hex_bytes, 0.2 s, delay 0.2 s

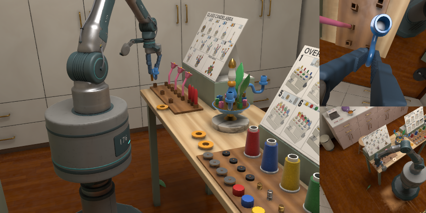R -65 466 1742, 2 100 -4, -96 1 -29, 12. Base. Camera 1330, -2 36 93, 100 5 0

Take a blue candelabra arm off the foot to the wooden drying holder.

8327DC84E80982781CEEE800800800
